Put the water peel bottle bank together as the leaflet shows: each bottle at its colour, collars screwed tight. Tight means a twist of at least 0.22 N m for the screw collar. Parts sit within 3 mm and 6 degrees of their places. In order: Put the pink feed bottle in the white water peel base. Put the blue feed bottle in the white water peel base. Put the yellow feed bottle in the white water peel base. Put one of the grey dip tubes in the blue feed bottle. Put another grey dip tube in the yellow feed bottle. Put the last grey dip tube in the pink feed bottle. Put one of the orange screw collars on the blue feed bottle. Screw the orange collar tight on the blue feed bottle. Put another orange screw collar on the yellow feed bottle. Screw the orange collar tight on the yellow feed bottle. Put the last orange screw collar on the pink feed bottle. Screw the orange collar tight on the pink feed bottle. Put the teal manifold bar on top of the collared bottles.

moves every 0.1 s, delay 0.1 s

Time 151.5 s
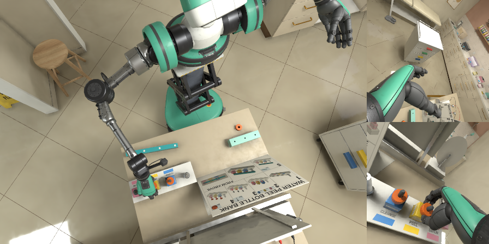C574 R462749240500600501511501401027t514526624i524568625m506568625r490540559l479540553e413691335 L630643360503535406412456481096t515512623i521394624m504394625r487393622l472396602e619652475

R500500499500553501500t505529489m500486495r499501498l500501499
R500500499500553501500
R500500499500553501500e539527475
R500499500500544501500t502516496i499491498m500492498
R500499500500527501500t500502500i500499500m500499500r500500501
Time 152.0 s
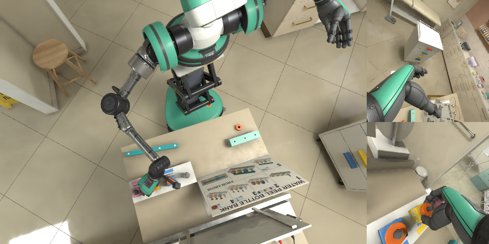C574 R462749240501600500428501431027t514526624i524568625m506568625r490541557l478541552e426704327 L630643360503535406412456481096t515512623i521394624m504394625r487393622l472396602e619652475

R500499500500502501500t500499500i500501500m500501500
R500499500500475501500t500499500i500502500m500501500
R499499501500456500500t501499500i500502500m500502500
R499499501500448500500t500498500i500502500m500502500
R500500501500447500500t500492500i499507500m500508500r500500502l500499502
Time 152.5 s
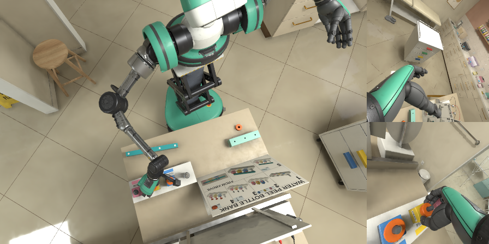C574 R462749240500600500449500414033t515523624i525571625m506571625r490541558l479541552e424703328 L630643360503535406412456481096t515512623i521394624m504394625r487393622l472396602e619652475

R501500501500447499500m500506500l500499503
R501499501500448499500t500495500r500499505
R499498500499451499500m501501500l501498503
R498498499499455499500r500499503l501498503
R498498498499456499500r500500502
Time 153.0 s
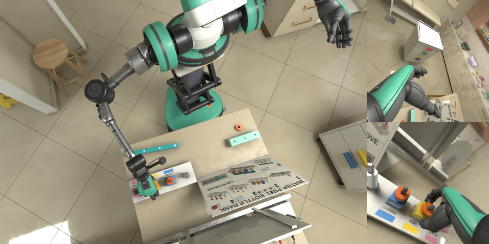C574 R462749240499600501536501407046t514516624i524577625m506577625r490540563l479539556e413691336 L630643360503534406412456481096t515512623i521394624m504394625r487393622l472396602e619652475

R500499498499456499500r500500502l500500502
R500499498499454499500t501501500
R500500499500450500500r500501502
R500499499500448500500l500501501
R501500499500448500500
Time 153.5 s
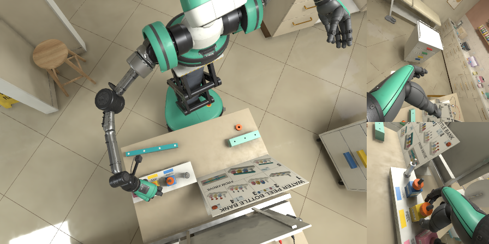C574 R462749240500600500596500471046t515516624i524577625m507577625r490540566l478538559e426702325 L630643360503535406412456481096t515512623i521394624m504394625r487393622l472396602e619652475

R501499499500459500500
R502498500500476501500
Rt500505500i500494500m500495500
R499499501500500501500t500511500i500489500m500489500
R499500501500503500500t500512500i500488500m500488500
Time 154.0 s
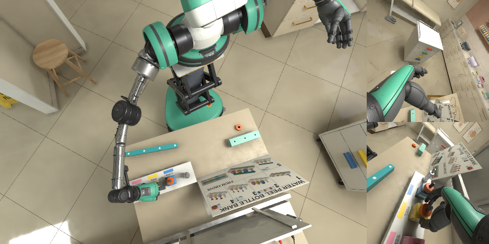C574 R463749240500600500600500510040t515519624i524574626m507575625r490540566l478539559e440700316 L631643360503535406412456481096t515512623i521394624m504394625r487393622l472396602e619652475

R499500500t500502500i500498500m500499500
Rt501513497i499494498m499496498r500500498l501500499
Rt503526491i498488496m499490495r500500497l501500497
Rt503531489i498484495m499486495r500500497
Rt503529489m500487495r500500497l501500497
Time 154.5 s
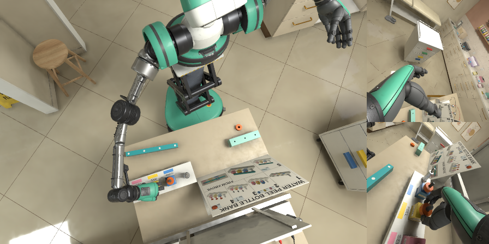C574 R463749240500600500600500507028t515526624i524569625m506568625r490540564l479539557e439700316 L630643360503535406412456481096t515512623i521394624m504394625r487393622l472396602e619652475

R499501500500512501500t503530489i498481494m500485494r500500497e483502510
R499502500501531501500r500500497l501501498
R499502502501546500500r500500497l500500498
R499502502500551499500
R500502502499550499500i496483495m499486495r500501497l500500498
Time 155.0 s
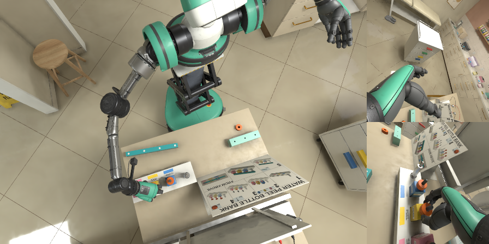C574 R462749240499600500593501463027t514526624i525568625m506568624r490540560l479539554e427701325 L630643360503534406412456481096t515512623i521394624m504394625r487393622l472396602e620652475

R501502501500547499500t505529489l500501498
R501502501500545499500
R501502501500544499500t505528490i498483495r499501499l500501499
R501502501500544500500t504529489l500501499
R501503501500546500500
